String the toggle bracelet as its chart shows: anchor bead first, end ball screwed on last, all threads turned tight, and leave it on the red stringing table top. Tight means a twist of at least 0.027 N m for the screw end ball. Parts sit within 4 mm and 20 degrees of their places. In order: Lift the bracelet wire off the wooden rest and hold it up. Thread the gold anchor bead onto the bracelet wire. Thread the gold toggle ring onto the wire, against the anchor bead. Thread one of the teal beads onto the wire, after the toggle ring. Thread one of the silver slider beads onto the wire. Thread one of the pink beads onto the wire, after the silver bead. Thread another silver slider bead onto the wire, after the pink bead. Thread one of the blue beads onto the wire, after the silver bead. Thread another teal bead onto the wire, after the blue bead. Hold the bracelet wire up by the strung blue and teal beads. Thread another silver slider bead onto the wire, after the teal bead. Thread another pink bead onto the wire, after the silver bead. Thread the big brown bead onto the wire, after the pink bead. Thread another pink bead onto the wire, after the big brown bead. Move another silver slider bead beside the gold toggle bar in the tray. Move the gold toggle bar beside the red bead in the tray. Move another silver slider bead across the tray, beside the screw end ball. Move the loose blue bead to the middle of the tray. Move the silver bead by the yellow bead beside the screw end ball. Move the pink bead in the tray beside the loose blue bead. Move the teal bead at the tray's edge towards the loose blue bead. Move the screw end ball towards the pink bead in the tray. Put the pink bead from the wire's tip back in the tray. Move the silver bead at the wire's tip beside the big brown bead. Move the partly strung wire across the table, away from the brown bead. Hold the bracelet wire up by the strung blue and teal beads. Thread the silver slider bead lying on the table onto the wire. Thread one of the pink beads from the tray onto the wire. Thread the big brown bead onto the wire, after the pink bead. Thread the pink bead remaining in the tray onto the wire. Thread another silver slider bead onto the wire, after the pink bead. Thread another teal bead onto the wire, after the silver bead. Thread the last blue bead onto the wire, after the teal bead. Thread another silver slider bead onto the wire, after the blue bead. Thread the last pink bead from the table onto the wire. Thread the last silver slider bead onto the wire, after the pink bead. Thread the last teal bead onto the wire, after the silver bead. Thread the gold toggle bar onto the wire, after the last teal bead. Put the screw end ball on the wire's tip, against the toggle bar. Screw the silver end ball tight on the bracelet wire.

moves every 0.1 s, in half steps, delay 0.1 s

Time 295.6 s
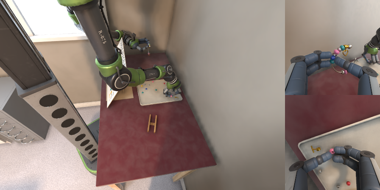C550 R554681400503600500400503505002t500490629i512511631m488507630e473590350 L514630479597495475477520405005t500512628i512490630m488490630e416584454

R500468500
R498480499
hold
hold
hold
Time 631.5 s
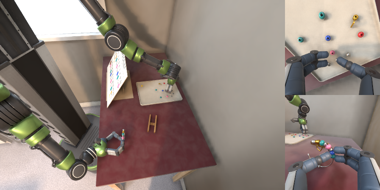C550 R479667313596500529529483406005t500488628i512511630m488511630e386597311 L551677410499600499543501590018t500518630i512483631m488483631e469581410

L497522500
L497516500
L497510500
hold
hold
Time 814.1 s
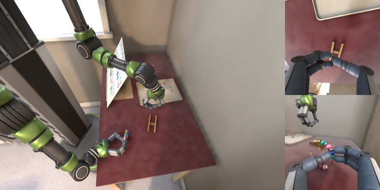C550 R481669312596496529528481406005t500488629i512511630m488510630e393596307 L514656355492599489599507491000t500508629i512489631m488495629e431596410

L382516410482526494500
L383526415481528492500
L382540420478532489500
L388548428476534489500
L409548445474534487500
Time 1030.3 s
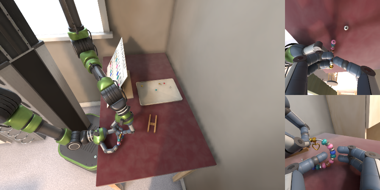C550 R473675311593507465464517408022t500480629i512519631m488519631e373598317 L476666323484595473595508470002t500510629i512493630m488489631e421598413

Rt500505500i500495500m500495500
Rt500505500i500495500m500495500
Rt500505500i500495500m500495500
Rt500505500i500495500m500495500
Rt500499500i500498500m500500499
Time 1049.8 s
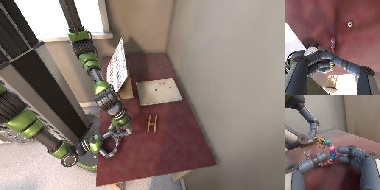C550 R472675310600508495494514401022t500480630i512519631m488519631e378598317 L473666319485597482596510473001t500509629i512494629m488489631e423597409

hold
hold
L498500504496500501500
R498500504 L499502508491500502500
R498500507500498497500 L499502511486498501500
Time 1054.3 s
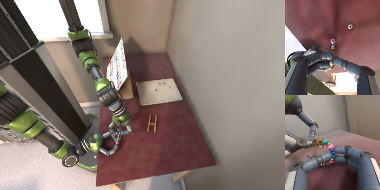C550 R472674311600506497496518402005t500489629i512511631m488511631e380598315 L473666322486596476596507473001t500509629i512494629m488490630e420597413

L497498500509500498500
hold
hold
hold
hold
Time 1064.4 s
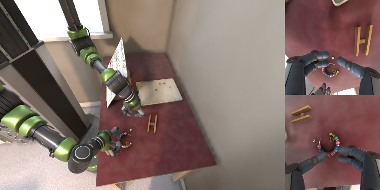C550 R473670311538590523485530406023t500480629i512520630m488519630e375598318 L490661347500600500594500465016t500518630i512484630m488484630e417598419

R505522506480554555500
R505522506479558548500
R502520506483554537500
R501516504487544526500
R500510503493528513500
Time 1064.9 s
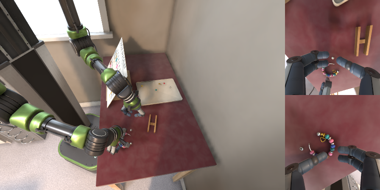C550 R473675312506600503448506415023t500480629i512520630m488519630e380598316 L490661347500600500594500465016t500518630i512484630m488484630e417598419

hold
R498500501498506501500
hold
hold
hold
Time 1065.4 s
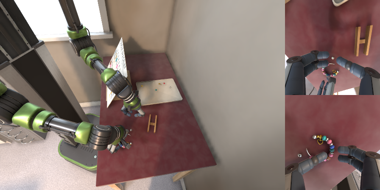C550 R473676312500600500438500422023t500480629i512520630m488519630e381598316 L490661347500600500594500465016t500518630i512484630m488484630e417598419

hold
hold
hold
R497500500
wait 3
R503512503495504504500
R504526505492506506500
R505534506492506506500
R503532503
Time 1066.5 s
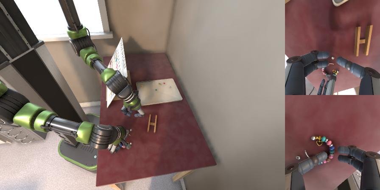C550 R474678312498600497436497423023t500480629i512520630m488519630e382598316 L489661347500600500594500465016t500518630i512484630m488484630e417598419

R501526502
R500518500498500501500
hold
hold
R498502501
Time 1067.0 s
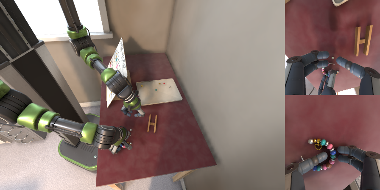C550 R474683312496600496436494423023t500480629i512520630m488519630e384598315 L489661347500600500594500465016t500518630i512484630m488484630e417598419

Rt500499501
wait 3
Rt500498502
Rt500504501i500495500m500495500
hold
Rt500504500
Rt500505500i500495500m500495500
Ri500495500m500495500
Rt500504500i500495500m500495500
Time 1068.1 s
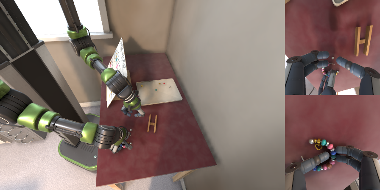C550 R474683312497600496436494423013t500485629i512515630m488514630e385598315 L490662347500600500594500465016t500518630i512484630m488484630e417598419

Rt500502501i500495500m500501500
Rt500501500i500500499m500499500
Rt500503498i500499498m500497498
Rt500505496i500497497m500495497
Rt500505497
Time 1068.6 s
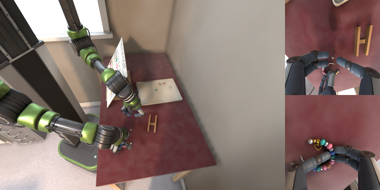C550 R474683312496600496436494423007t500487629i512512630m488512631e385598315 L489661347500600500594500465016t500518630i512484630m488484630e417598419

Ri500496499m500495498
R498500501
hold
hold
hold
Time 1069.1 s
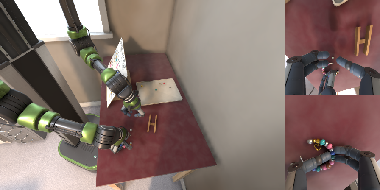C550 R474683312496600495436494423006t500488628i512511630m488511630e385598315 L489661347500600500594500465016t500518630i512484630m488484630e417598419

hold
hold
hold
hold
hold
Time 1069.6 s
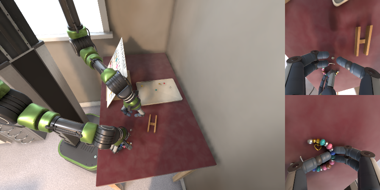C550 R474683312496600495436494423006t500488628i512511630m488511630e385598315 L489661347500600500594500465016t500518630i512484630m488484630e417598419

hold
hold
hold
hold
hold
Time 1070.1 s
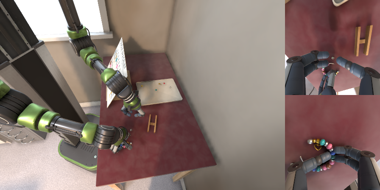C550 R474683312496600495436494423006t500488628i512511630m488511630e385598315 L489661347500600500594500465016t500518630i512484630m488484630e417598419

hold
hold
R498500501499500496500
R497498500497500490500
R496496501494500479500
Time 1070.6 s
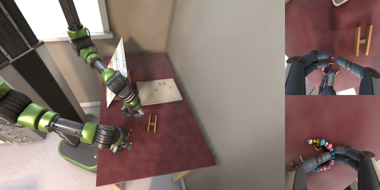C550 R474683312497600495436494423006t500488628i512511630m488511630e384598315 L490661347500600500594500465016t500518630i512484630m488484630e417598419

R496492501490498472500
R495490504487498464500
R497488503486498463500
R495488504484498461500t500504499i500496498
R496488501486498460500
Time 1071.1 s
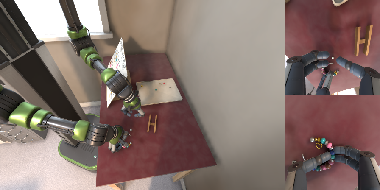C550 R474682312514599490436501423006t500488628i512511630m488511630e375598317 L489661347500600500594500465016t500518630i512484630m488484630e417598419

R494488502486496460500
R496488501487494462500
R497488503488490463500
R497492503488486466500
R500494503489480468500
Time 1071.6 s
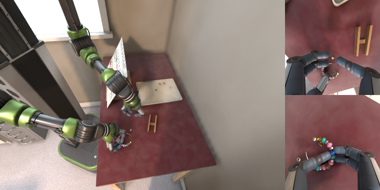C550 R474680312538591482440510421006t500488629i512511630m488511630e364597318 L489661347500600500594500465016t500518630i512484630m488484630e417598419

R503494503492474471500
R503494503493470472500
R504494505494468474500
R504494505496468473500
R504494505497470471500
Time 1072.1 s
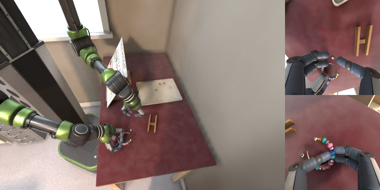C550 R475679313557581485456515412005t500488629i512511630m488511630e360596320 L490662347500600500594500465016t500518630i512484630m488484630e417598419

R505494503499470470500
R504494505499472470500
R503494503499472470500t500505497m500494497
R501494504498472468500
R500494503499474467500
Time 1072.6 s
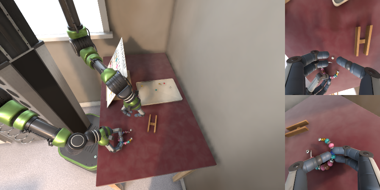C550 R476678314573568497477520405004t500489629i512508629m488511630e363596321 L490661347500600500594500465016t500518630i512484630m488484630e417598419

R500494503500478464500
R496494501500480464500
R496494501501484463500
R494492499500486462500
R494492499499490460500
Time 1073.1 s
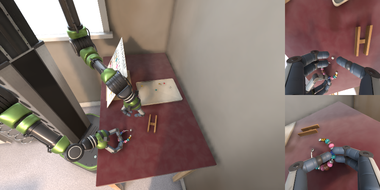C550 R477676315586550509497523403003t500489628i512508629m488511630e368597321 L490661347500600500594500465016t500518630i512484630m488484630e417598419

R492490496499494460500
R491488495499498460500
R488486489496502460500
R486488486496504460500
R486490476492506461500
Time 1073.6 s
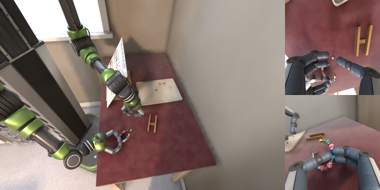C550 R476674314596527513507522403003t500490628i512508629m488511630e375598318 L490661347500600500594500465016t500518630i512484630m488484630e417598419

R485492471488506463500
R489494473486506470500t500504498i500499500m500493496
R491496479488506479500
hold
R495498494
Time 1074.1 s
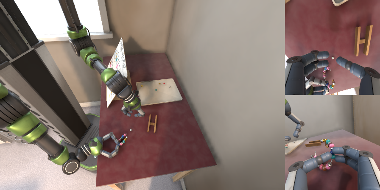C550 R474672309599506509508514401003t500489628i512508629m488511630e383598313 L490661347500600500594500465016t500518630i512484630m488484630e417598419

hold
hold
hold
hold
hold
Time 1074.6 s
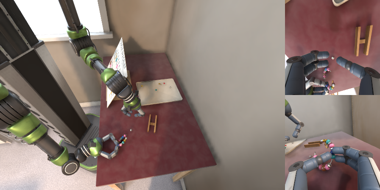C550 R473672308600503507507512401003t500489628i512508630m488511630e384598312 L489661347500600500594500465016t500518630i512484630m488484630e417598419

hold
hold
hold
R501500502501500504500
R503500500505500509500
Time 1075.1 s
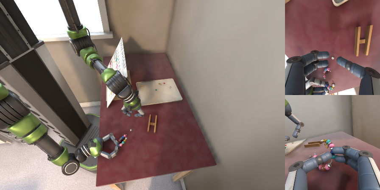C550 R473672308600503507507512401003t500489628i512508630m488511630e384598312 L489661347500600500594500465016t500518630i512484630m488484630e417598419

R506502501508500519500
R507504499511500527500
R510504500512500534500
R513504500509500537500
R513504500506502539500
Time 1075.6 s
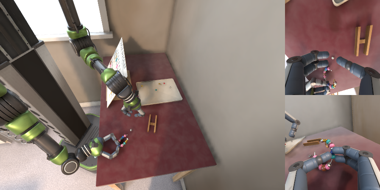C550 R474673308599515508505517402003t500489628i512508630m488511630e379598316 L489661347500600500594500465016t500518630i512484630m488484630e417598419

R512504503504502540500i500500501
R512502503504502540500
R512502503501500540500
R511502504498500540500
R512504506497500541500
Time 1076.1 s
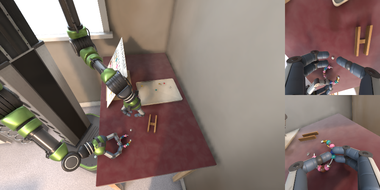C550 R477675308591540508500521402003t500489628i512508631m488511630e372598320 L489661347500600500594500465016t500518630i512484630m488484630e417598419

R512504506496500539500t500504499i500498498
R512504506496498539500
R511504507494498541500
R512504506493498539500
R511504507491498540500
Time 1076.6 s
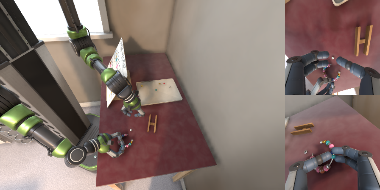C550 R479677309577563508495518402002t500489629i512507629m488511630e371597320 L489661347500600500594500465016t500518630i512484630m488484630e417598419

R511504507490498539500
R511504507490498539500
R511504507490498539500
R508504507488498540500
R508504507488498540500
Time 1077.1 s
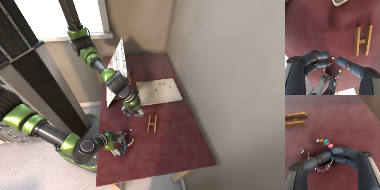C550 R481678310559581504493511401002t500489629i512506629m488511630e374598318 L489661347500600500594500465016t500518630i512484630m488484630e417598419

R509504505487498538500
R508506507488498540500
R507506505488498540500
R505506503490498539500
R504506505491500540500
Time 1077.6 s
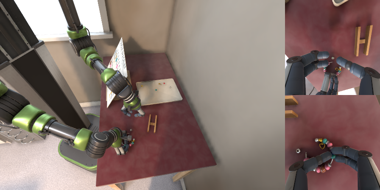C550 R482680311536593498492501400002t500489629i512506629m488511630e383598315 L490661347500600500594500465016t500518630i512484630m488484630e417598419

R503506503493500539500
R503506503496500539500i500499500m500492496
R501508502498500540500
R500506500501500533500t500503499i500501501m500493496
R500506500502500524500
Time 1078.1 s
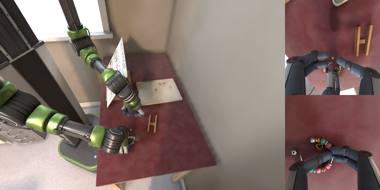C550 R482682311511599494493495400001t500490629i512506628m488511631e395596313 L490661347500600500594500465016t500518630i512484630m488484630e417598419

R498506501501500514500t500503498
Rt500504497m500492495
R497506503501500504500i500500503
Rt500504498
Ri500501503
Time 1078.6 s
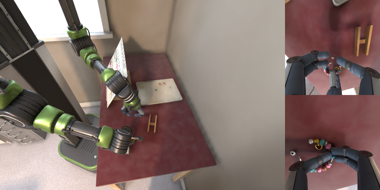C550 R482682311500600495494495400001t500490628i512506626m488511631e402595312 L489661347500600500594500465016t500518630i512484630m488484630e417598419

hold
hold
hold
hold
hold
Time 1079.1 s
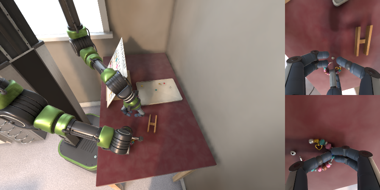C550 R482682311500600495494495400001t500490628i512506626m488511631e402595312 L489661347500600500594500465016t500518630i512484630m488484630e417598419

Ri500502504m500491494
hold
hold
hold
R498504501
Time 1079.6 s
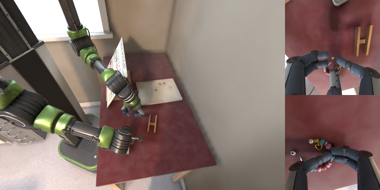C550 R482682311500600495494495400001t500490628i512506626m488511631e402595312 L489661347500600500594500465016t500518630i512484630m488484630e417598419

R498502501t500503499m500493495
Rt500501499i500500501m500498498
Rt500499500i500501500m500501500
Rt500498500i500502500m500502500
Rt500496500i500504500m500504500
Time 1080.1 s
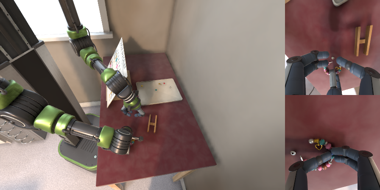C550 R482682311499600495494495400002t500490628i512506626m488511631e402595312 L490661347500600500594500465016t500518630i512484630m488484630e417598419

Rt500495500i500505500m500505500
R497500500t500490501i500511503m500508500
Rt500493501m500506500
Ri500508503
Ri500504502
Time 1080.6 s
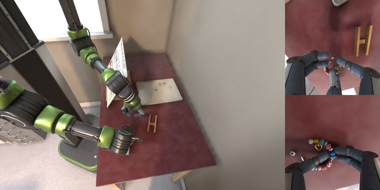C550 R482682311499600495494495400019t500481629i512515628m488518631e402595312 L490661347500600500594500465016t500518630i512484630m488484630e417598419

R498498501
R498494501
R498490501
R498484501
R498480501
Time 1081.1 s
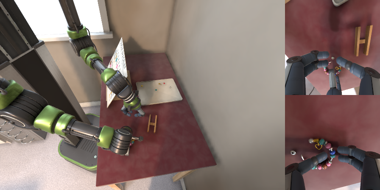C550 R482681311499600495494495400023t500480629i512519630m488520631e402595312 L490661347500600500594500465016t500518630i512484630m488484630e417598419

hold
hold
R498494501
hold
hold
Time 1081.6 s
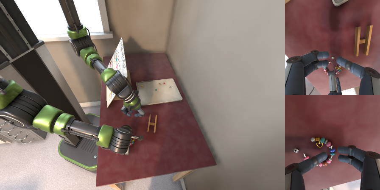C550 R482679311500600495494495400023t500480629i512519630m488520631e401595312 L489661347500600500594500465016t500518630i512484630m488484630e417598419

hold
R496506501499506498500
R494514502499510498500
R493516503
R495516504
hold
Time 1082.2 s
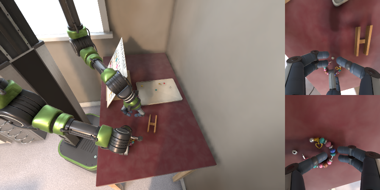C550 R482681312500600495490495401023t500480629i512519630m488520631e400595312 L490661347500600500594500465016t500518630i512484630m488484630e417598419

R498508501
hold
hold
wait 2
R498500501
R498504501
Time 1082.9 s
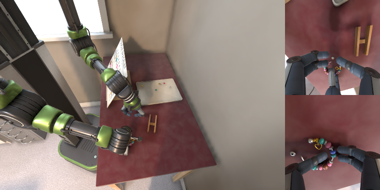C550 R482682312500600495489495401023t500480629i512519630m488520631e400595312 L490661347500600500594500465016t500518630i512484630m488484630e417598419

R498506501t500504501i500496501m500495500
hold
Rt500504501i500495500m500495500
Rt500504501i500495500m500495500
R499502498t500504501i500494500m500495500
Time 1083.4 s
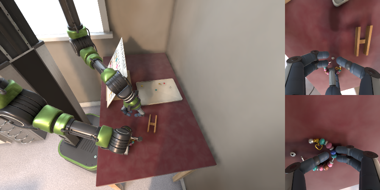C550 R482683312500600495490495401014t500484629i512515631m488515631e401595312 L489661347500600500594500465016t500518630i512484630m488484630e417598419

Rt500504501i500495500m500495500
Rt500504501i500494500m500495500
Rt500501499i500499499m500499499
R497502500t500503498i500497498m500498498
Rt500505496i500496496m500496497
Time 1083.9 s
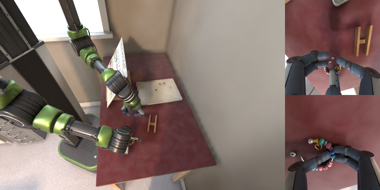C550 R482683312500600495490495401007t500487629i512511632m488511631e401595312 L489661347500600500594500465016t500518630i512484630m488484630e417598419

R497500500
Rt500505497i500495497
Rt500505498i500496498m500496498
hold
hold
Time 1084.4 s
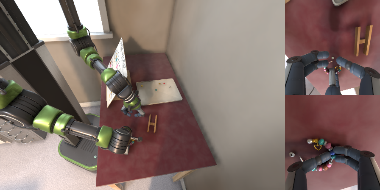C550 R482683312500600495489495401006t500488628i512511630m488511630e401595312 L490661347500600500594500465016t500518630i512484630m488484630e417598419

R498498501499500496500
R497496500498500488500
R496492501495500478500
R494486502495500468500
R494484502492500461500
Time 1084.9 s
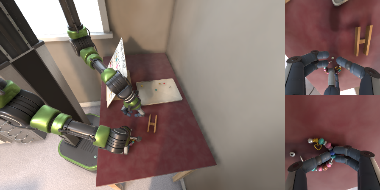C550 R482683312506600493489494401005t500488628i512511630m488511630e398596313 L490662347500600500594500465016t500518630i512484630m488484630e417598419

R494482502492500458500
R494482502492500455500
R494482502492498455500
R491484502492496455500
R491484502493494457500
